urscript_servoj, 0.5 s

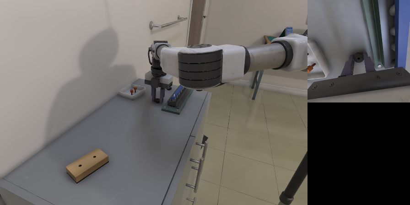R joints -56 85 98 104 97 83 -148, 732 31 18, 0 0 -100, -99 -16 0, 27. Torso joints 641. Base. Camera 322 676 419, 49 -73 -48, -82 -57 3
servoj([-0.9707, 1.4899, 1.7131, 1.8128, 1.6879, 1.4547, -2.5879])
rq_move(193)
set_torso([0.641])
set_base([0.000, 0.000, 0.0000])

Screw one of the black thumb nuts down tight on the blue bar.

servoj([-1.0262, 1.5790, 1.5673, 1.9220, 1.5656, 1.5730, -2.6288])
rq_move(255)
set_torso([0.650])
